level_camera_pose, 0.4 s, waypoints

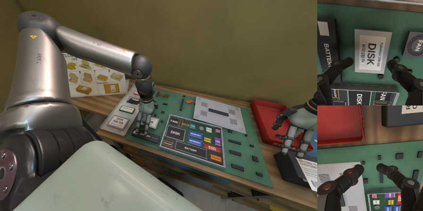R 517 416 224, 0 100 0, -32 0 -95, 21, tips 0 -20 145, 23 102 129, 0 19 147, -23 102 129. L -55 488 348, 0 100 0, 31 0 95, 58, tips 0 39 145, 23 -102 129, 0 -37 146, -23 -102 129. Base. Head 30 48. Camera 552, 0 74 67, 100 0 0
R629604306500600500468500405021t500500500i500500500m500500500r500500500 L486622337500600500531500595058t500500500i500500500m500500500r500500500 B500500500 E500500

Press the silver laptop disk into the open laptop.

Rr500500501 L486628337500600500531500595058i500500501m500499500r500499500
